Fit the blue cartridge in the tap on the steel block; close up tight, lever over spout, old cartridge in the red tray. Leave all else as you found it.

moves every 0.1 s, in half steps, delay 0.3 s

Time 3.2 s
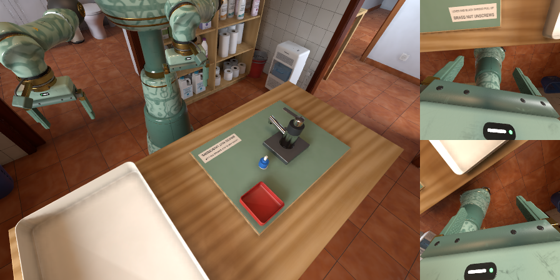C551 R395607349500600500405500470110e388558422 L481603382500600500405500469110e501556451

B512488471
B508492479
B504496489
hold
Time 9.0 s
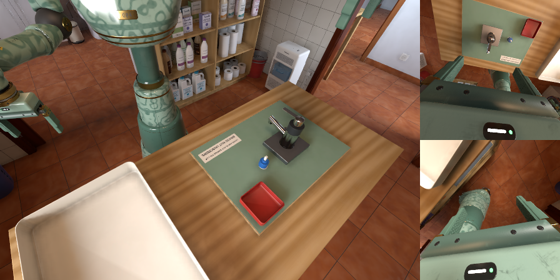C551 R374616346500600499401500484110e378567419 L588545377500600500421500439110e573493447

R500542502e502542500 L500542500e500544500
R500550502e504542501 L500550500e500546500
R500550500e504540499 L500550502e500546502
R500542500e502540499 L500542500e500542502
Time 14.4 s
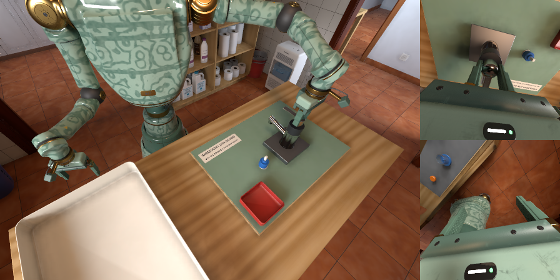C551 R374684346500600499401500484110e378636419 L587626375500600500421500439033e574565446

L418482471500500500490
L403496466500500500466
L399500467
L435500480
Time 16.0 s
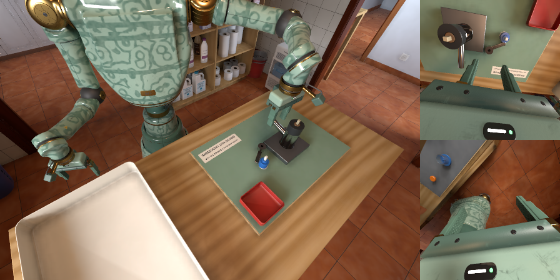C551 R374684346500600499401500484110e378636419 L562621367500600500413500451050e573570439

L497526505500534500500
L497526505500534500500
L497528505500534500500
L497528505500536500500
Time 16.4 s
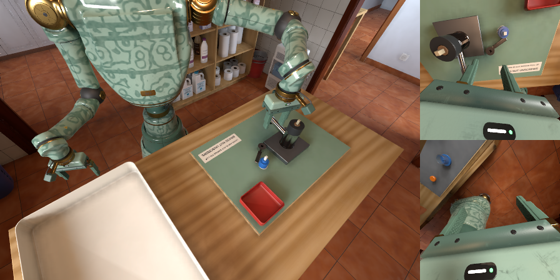C551 R374684346500600499401500484110e378636419 L561626368500600500404500473050e573571439

L497526503500536500500
L497526503500534500500
L497528503500534500500
L500528502500534500500
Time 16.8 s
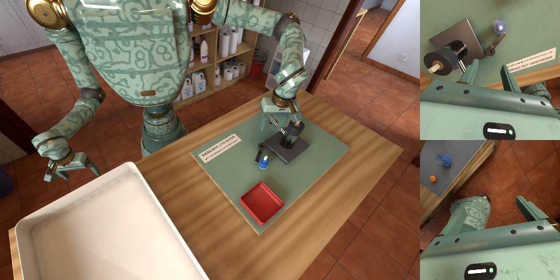C551 R374684346500600499401500484110e378636419 L560633369500600500400500504050e573573440

L500528502500534500500
L500526502500534500500
L500526502500534500500
L498526500498534501500
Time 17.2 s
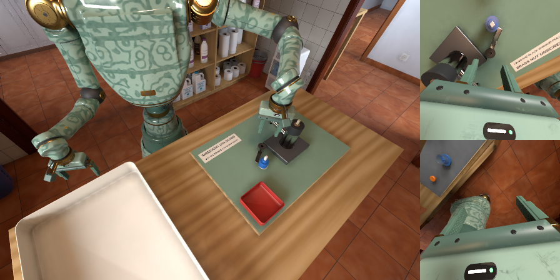C551 R374684346500600499401500484110e378636419 L560640370500600500405500530050e572576440

L498528500500536502500
L500528500500534500500
L500528500500528500500
L500526502500520500500
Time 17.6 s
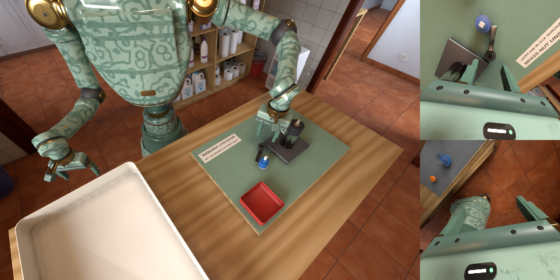C551 R374684346500600499401500484110e378636419 L560646370500600500416500554050e571579440

L500516502498510500500
hold
hold
hold
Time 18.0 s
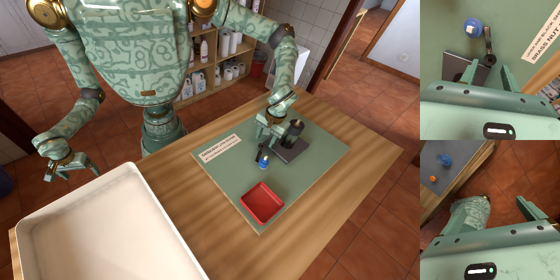C551 R374684346500600499401500484110e378636419 L560652370500600500428499569050e571581439

L500524500
L502548500502498499500
L500552502
L500542502
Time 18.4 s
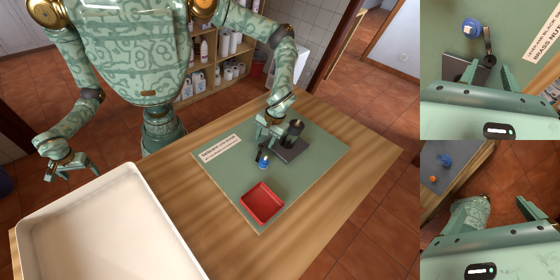C551 R374684346500600499401500484110e378636419 L560653370500600499428500570050e570582439

L500524502
hold
hold
L500498502500500500460
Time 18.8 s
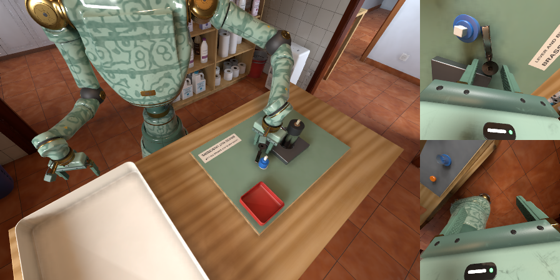C551 R374684346500600499401500484110e378636419 L560663370500600501428499569050e568587438

L500498502500500500460
L500498500500500500461
hold
L500496500
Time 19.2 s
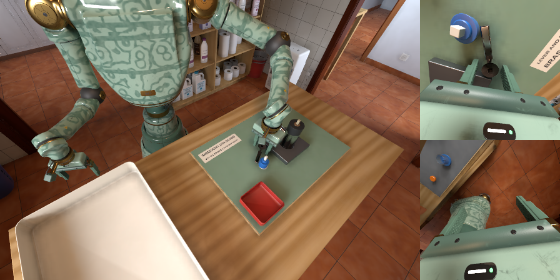C551 R374684346500600499401500484110e378636419 L560664370500600501428500569039e569587438

L500480502
L495462503498502500500
L480454499500510500500
L463456493500518500500
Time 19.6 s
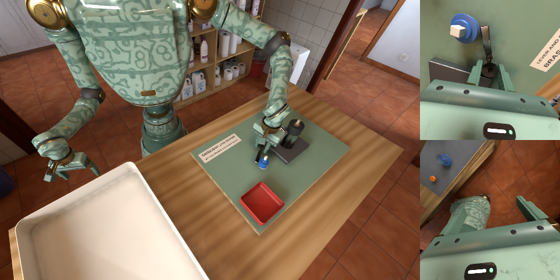C551 R374684346500600499401500484110e378636419 L560663370500600501428499569033e569587438

L448472485500526500500
L439490481500532500500
L433498479500534500500
L435498480500534500500
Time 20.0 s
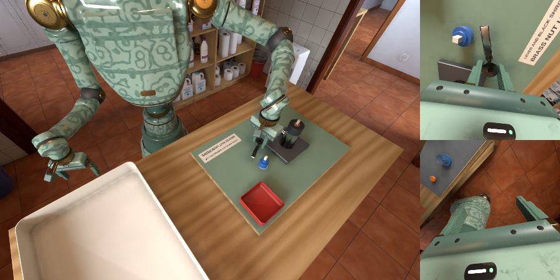C551 R374684346500600499401500484110e378636419 L553653369501600500437500578033e569584437

L435500480500534502500
L435500480500534502500
L435500480500534500500
L435506480500532500500
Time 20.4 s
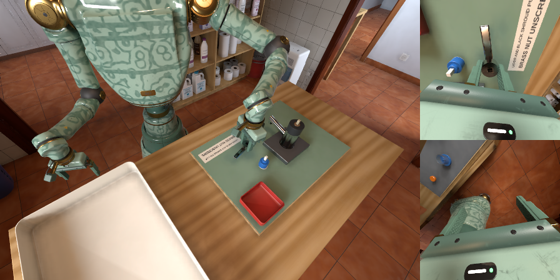C551 R374684346500600499401500484110e378636419 L538653364500600500460500592033e566590430

L444526484500520500500
L458544487500508500500
L475542494
L492532500
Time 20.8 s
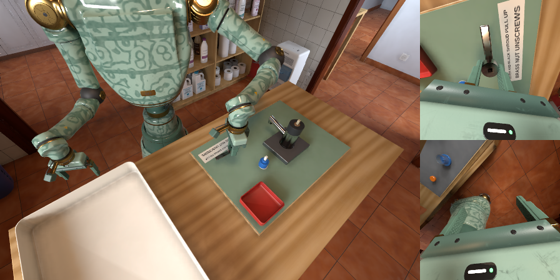C551 R374684346500600499401500484110e378636419 L525656360501600501481499598033e560596422

L498516501
L500504500
hold
hold
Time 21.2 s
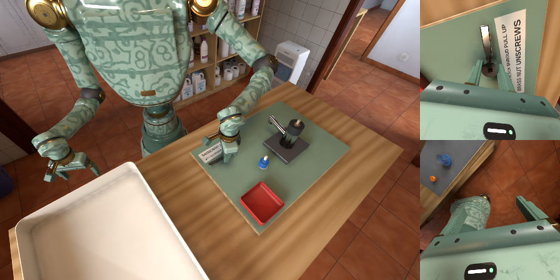C551 R374684346500600499401500484110e378636419 L521664359501600501482499598033e557600420

L500500500498500500510
L500498500498500501521
hold
L500496502500500502500
L500494502499496514500
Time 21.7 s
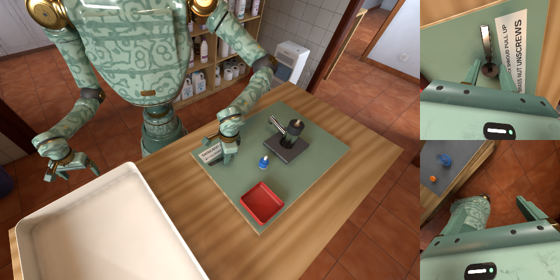C551 R374684346500600499401500484110e378636419 L521664359501600500482500598054e557600420

L498494501496490526500
L498494500492486531500
L498494500492486533500
L498494500492486533500
